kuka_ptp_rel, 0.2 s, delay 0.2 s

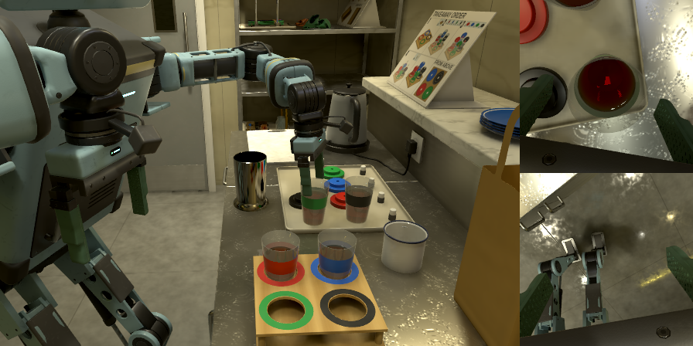R joints 138 61 -92 135 -69 95 -105, 339 -242 254, 0 0 -100, 0 -100 0, 110. L joints 118 55 -100 109 84 -77 51, 503 273 114, 13 -2 -99, -8 -100 1, 98. Torso joints 422. Base. Camera 662 -598 517, -30 87 -40, 95 32 -1

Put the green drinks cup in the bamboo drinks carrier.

L: PTP_REL {A1 -0.93, A2 -0.19, A3 -0.24, A4 -0.27, A5 -0.83, A6 0.76, A7 0.15}
